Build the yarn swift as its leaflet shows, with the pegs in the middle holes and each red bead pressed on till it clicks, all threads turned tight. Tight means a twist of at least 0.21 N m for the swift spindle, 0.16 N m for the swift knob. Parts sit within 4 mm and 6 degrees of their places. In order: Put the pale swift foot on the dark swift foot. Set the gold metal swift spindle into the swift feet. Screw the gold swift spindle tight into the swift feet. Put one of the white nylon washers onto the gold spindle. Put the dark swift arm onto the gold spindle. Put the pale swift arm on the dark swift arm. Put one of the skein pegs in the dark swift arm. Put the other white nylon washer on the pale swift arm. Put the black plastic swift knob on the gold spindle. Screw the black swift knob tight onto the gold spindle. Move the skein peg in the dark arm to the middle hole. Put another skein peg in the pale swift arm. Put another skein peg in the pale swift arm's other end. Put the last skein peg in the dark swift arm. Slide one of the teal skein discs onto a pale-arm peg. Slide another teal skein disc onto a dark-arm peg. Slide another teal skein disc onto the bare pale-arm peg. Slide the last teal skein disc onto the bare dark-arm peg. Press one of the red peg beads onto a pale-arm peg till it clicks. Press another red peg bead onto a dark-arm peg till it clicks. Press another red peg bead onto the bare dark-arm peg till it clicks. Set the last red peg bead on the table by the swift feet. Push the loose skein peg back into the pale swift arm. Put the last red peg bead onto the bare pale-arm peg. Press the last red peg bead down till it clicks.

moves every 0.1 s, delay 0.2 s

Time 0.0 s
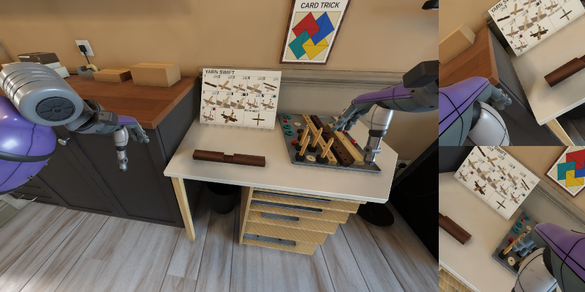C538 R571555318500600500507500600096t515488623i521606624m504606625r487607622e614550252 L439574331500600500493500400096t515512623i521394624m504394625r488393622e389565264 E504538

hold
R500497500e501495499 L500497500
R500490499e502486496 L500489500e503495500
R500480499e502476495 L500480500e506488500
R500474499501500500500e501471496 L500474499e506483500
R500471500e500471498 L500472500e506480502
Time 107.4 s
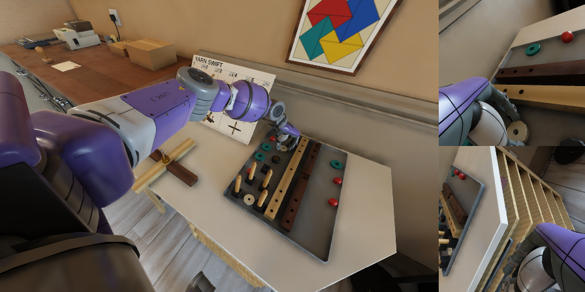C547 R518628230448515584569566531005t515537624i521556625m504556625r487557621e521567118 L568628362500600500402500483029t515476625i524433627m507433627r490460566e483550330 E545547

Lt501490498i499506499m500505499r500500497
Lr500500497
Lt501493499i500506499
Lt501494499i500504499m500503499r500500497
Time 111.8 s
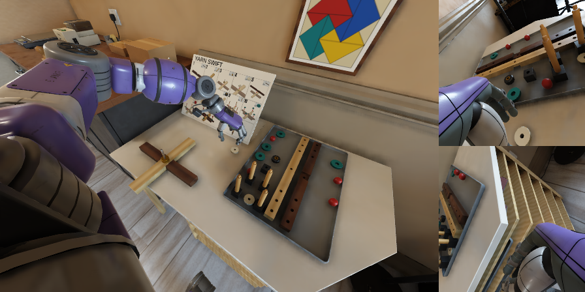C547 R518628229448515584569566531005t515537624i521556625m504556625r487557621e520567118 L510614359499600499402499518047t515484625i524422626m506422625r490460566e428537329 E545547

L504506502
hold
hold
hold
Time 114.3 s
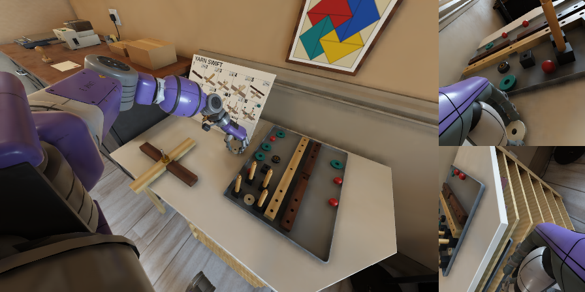C547 R518628229448515584569566531005t515537624i521556625m504556625r487557621e520567118 L515629360500600500402500517028t515474624i524432626m506430625r490460563e438544332 E545547

Lt500498500i500501500m500501500r500500501
Lt500501500i500499500m500499500
Li500498500m500498500
Lt500501500i500498500m500498500
hold
Lm500499500
Lm500501500
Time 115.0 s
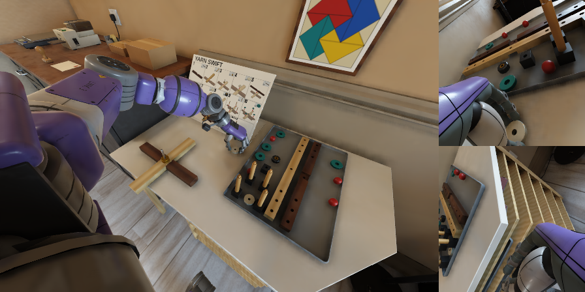C547 R518628229448515584569566531005t515537624i521556625m504556625r487557621e520567118 L515629360500600500402500517032t515477625i524431626m506429625r490460562e438544332 E545547

hold
L500501500i500499500
Lt500495499i500505499m500503500r500500504
Lt500493500i500508500m500505500
Lm500505500
Lt500495499i499502499m500501499
L500502500t501491497i499503498m500503498r500500498
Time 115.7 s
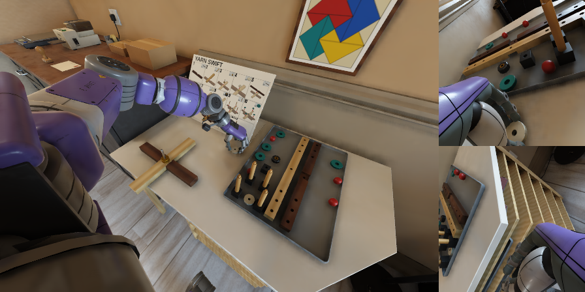C547 R518628229448515584569566531005t515537624i521556625m504556625r487557621e520567118 L515628360500600500402500517028t515476625i525434626m506432626r490460565e438544332 E545547

Lt501489497r500500497
Lt501488498i499505499m500505499
Lt501489498r500500497
Lr500500497
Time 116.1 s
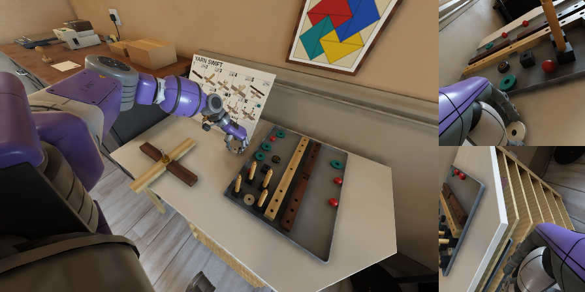C547 R518628229448515584569566531005t515537624i521556625m504556625r487557621e520567118 L515629360500600500402500517028t515475625i524434626m507432625r490460564e438544332 E545547

hold
Lr500500497
Lt501492498i499504499m500504499
L500501500t500497500i500501500m500501500r500500501
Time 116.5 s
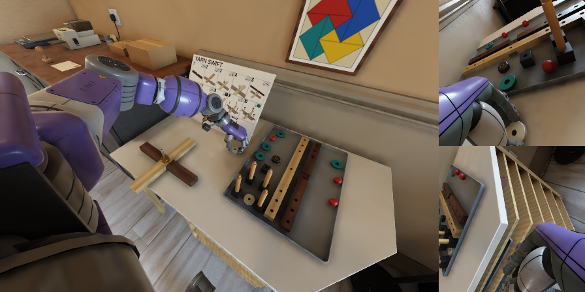C547 R518628229448515584569566531005t515537624i521556625m504556625r487557621e520567118 L515629360500600500402500517027t515475625i524434626m507432626r490460560e438544332 E545547

L500500500t500501500i500499500m500499500
L500500501499500497500t500501500i500498500
L499501502499500495500t500502500i500498500m500498500
Lt500502500i500497500m500497500
L499502501t499504500i500497500m500496500
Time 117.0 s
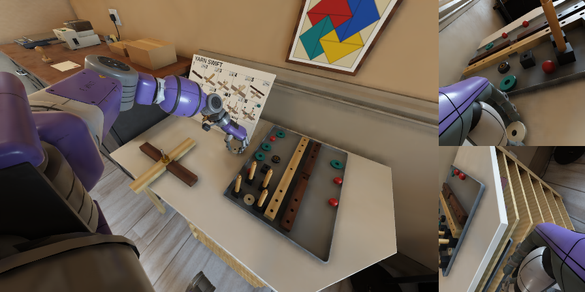C547 R518628229448515584569566531005t515537624i521556625m504556625r487557621e520567118 L515628360502600499402503517031t515477625i524432626m507431626r490460561e437545332 E545547

Lt499505500m500498500
Lt499497500i500506500m500505500r500500505
Lt499495500m500511500
Li500508499m500508499
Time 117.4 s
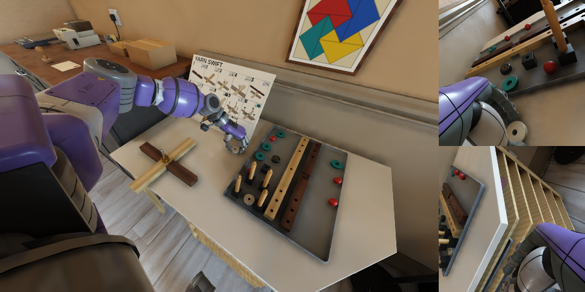C547 R518628229448515584569566531005t515537624i521556625m504556625r487557621e520567118 L515628361504600499402504517034t516477625i524429626m507427626r490460561e437545332 E545547

Lt499498499i499503499m500502499
Lt499494498i499504498m499502498
Lt500489498i499505499m499504498r500500497
hold
Lt500490498r500500497
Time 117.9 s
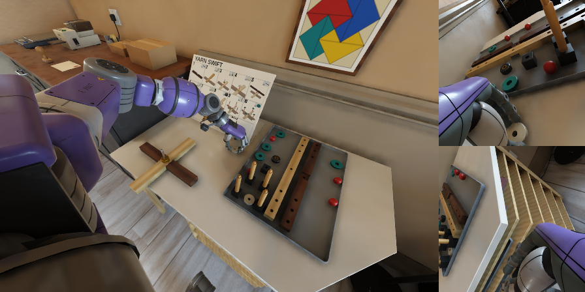C547 R518628229448515584569566531005t515537624i521556625m504556625r487557621e520567118 L515628361504600499402504517028t516477624i524435626m507433626r490460566e437545332 E545547

Lr500500497
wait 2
L500501500t500495499i500503499m500502499
L500500500t500500501i500499500m500501500r500500501
L501500501500500503500t500501500m500499500
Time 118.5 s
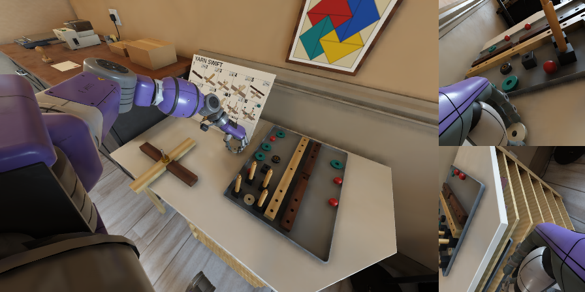C547 R518628229448515584569566531005t515537624i521556625m504556625r487557621e520567118 L515628361504600499402504517027t516476624i524435626m506433625r490460561e437545332 E545547

L500501502501500505500t500502500i500498500m500498500
L500501502501500504500t500502500i500498500m500497500
Lt500503500i500497500m500497500
Lt500502500i500497500
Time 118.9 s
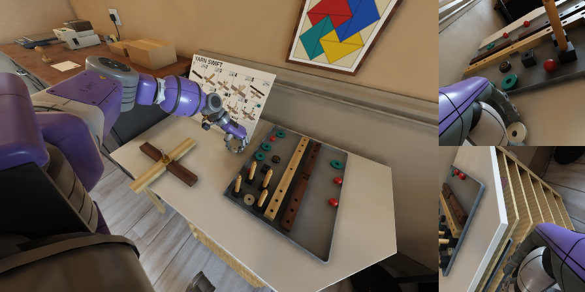C547 R518628229448515584569566531005t515537624i521556625m504556625r487557621e520567118 L515629361500600500402500518031t516478625i524433626m506431625r490460562e438545332 E545547

Lt500500499i500497500
Lt499491500i500506500m500505500r500500504
Lt499487500
Lm500505500r500500504
Lt500498499i499503499m500502499r500500501
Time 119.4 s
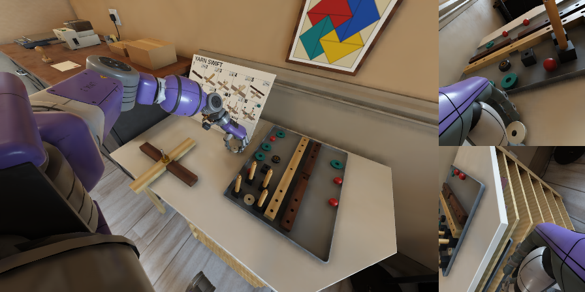C547 R518628229448515584569566531005t515537624i521556625m504556625r487557621e520567118 L515629361499600500402499517033t516478624i524431626m506430625r490460562e439545332 E545547

L500501500t501494498i498505498m500505498r500500499
Lt501491497i498506498r500500497
hold
Lt502489498i500506499m500505499r500500497
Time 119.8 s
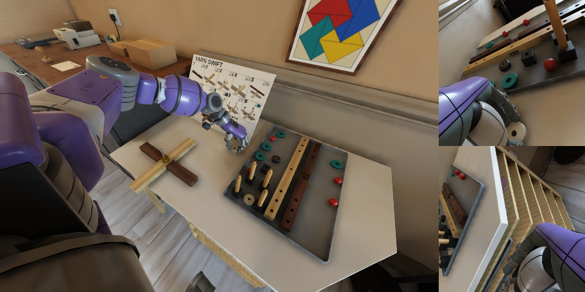C547 R518628229448515584569566531005t515537624i521556625m504556625r487557621e520567118 L515628361499600500402499517028t515476625i524435626m506432626r490460566e439544332 E545547

Lr500500497
hold
Lr500500497
L500497500
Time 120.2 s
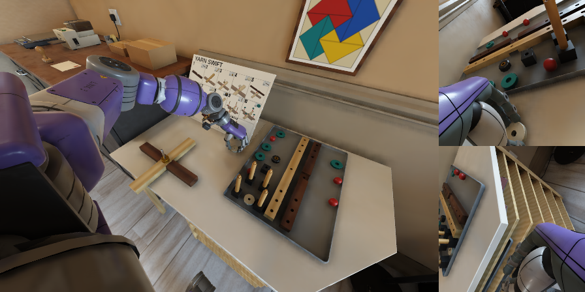C547 R518628229448515584569566531005t515537624i521556625m504556625r487557621e520567118 L515628361499600500402499517027t515475625i524435626m506432626r490460562e439544332 E545547

L500490500m500505498r500499497
L495480499e489486498
L487470496
L476467493t500491498i499506499m500505499r500499498
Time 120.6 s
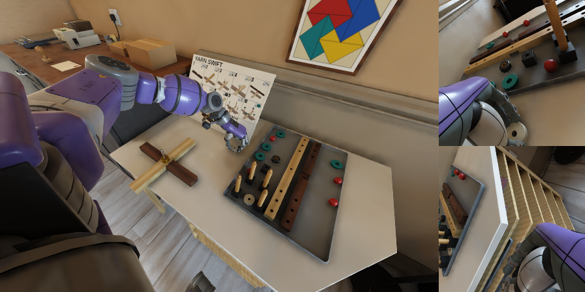C547 R518628229448515584569566531005t515537624i521556625m504556625r487557621e520567118 L515627361499600500402499517026t516475625i525435626m506433626r490459559e438544332 E545547

L463470489t499496499i499503499
L455475487t498504501i500498500m500499501r500501509
L450478485i500498500r500502510
L449481485500500500500t500500501i500500501m500501500r500501507
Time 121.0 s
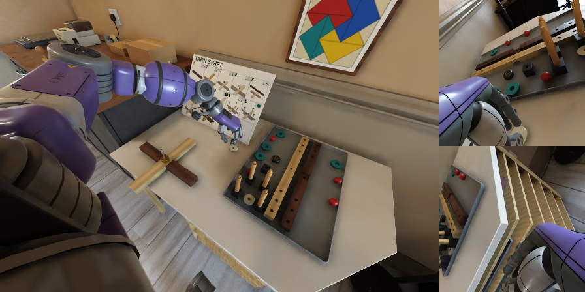C547 R518628229448515584569566531005t515537624i521556625m504556625r487557621e520567118 L505615359500600501402499517009t516464623i523442625m506438624r490458556e426537328 E545547

L464488490t500501500i500498500m500499500r500500503
L486495496t501495499i500501500m500502500r500500499
L499500500t500501501i501498501m500501501r500500501
Lt500498500i500501500m500501500
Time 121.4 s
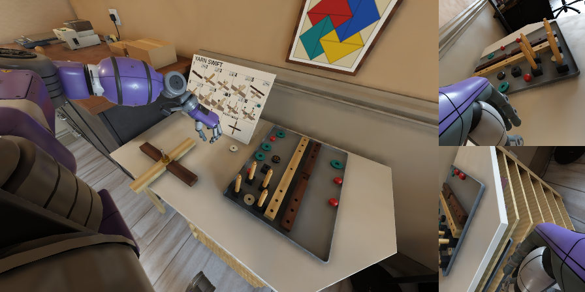C547 R518628230448515584569566531005t515537624i521556625m504556625r487557621e521567118 L487607353500600501401500517012t515467624i523441625m506438624r490460565e409536317 E545547

Lt500495499i500503499m500502499r500500498
Lt500502500i500499500m501500500r500500501
L503500501t500509501i500492501m500494501r500500501
L509501503t500516501i500486501m500488501
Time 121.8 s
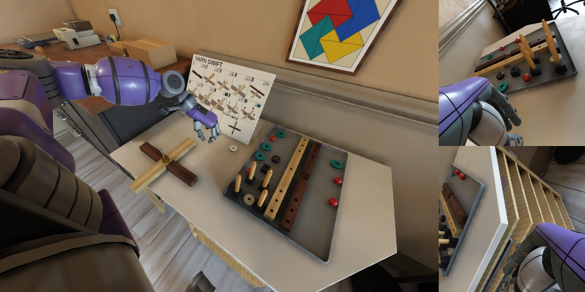C547 R518628229448515584569566531005t515537624i521556625m504556625r487557621e520567118 L486607353500600501401500517010t515465624i523441625m506439625r490460565e408536317 E545547

L519503506t500517500i500484500m500485500
L528506510m500489500
L537510513t500506500
L541514514
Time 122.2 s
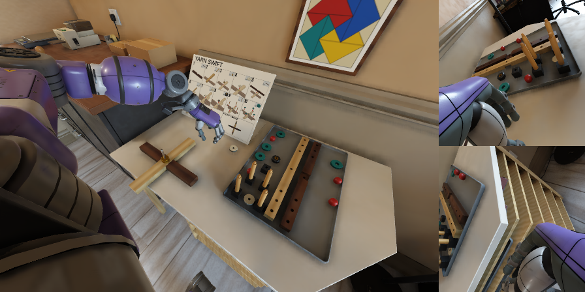C547 R518628229448515584569566531005t515537624i521556625m504556625r487557621e520567118 L490607354500600500401500517034t515478624i524429626m506429625r490460566e411536319 E545547

L540516513500500499500
L535518512
L524516509
L514513505e517503506
